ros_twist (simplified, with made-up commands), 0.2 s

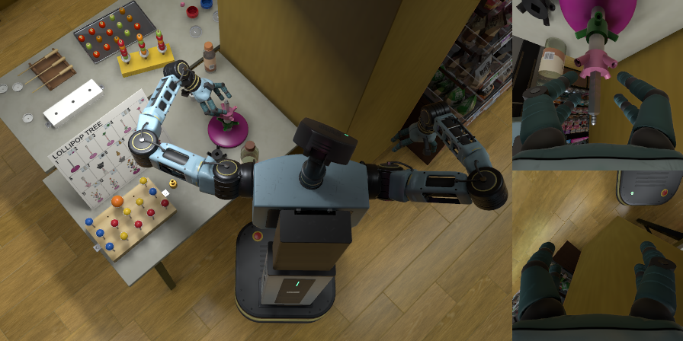R 276 -385 243, 0 0 -100, 0 100 0, 112, tips 19 -66 131, 19 66 131, -19 66 131, -19 -66 131. L 443 268 192, -15 -67 -73, 98 -19 -2, 52, tips 19 34 131, 19 -34 131, -19 -33 131, -19 33 131. Base. Camera -493 187 1897, 37 -2 -93, 1 -100 3

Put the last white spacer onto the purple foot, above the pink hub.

right_twist: {linear: {x: 0.000, y: 0.000, z: 0.000}, angular: {x: 0.00, y: 0.00, z: 0.00}}
right_gripper: {position: 0.112}
right_thumb: {thumb_x: 0.000, thumb_y: 0.000, thumb_z: 0.000}
right_index: {index_x: 0.000, index_y: 0.000, index_z: 0.000}
right_middle: {middle_x: 0.000, middle_y: 0.000, middle_z: 0.000}
right_ring: {ring_x: 0.000, ring_y: 0.000, ring_z: 0.000}
left_twist: {linear: {x: 0.065, y: 0.116, z: 0.065}, angular: {x: 0.16, y: 0.01, z: 0.09}}
left_gripper: {position: 0.044}
left_thumb: {thumb_x: 0.000, thumb_y: -0.006, thumb_z: 0.000}
left_index: {index_x: 0.000, index_y: 0.009, index_z: 0.000}
left_middle: {middle_x: 0.000, middle_y: 0.007, middle_z: 0.000}
left_ring: {ring_x: 0.000, ring_y: -0.006, ring_z: 0.000}
cmd_vel: {linear: {x: 0.000, y: 0.000}, angular: {z: 0.00}}
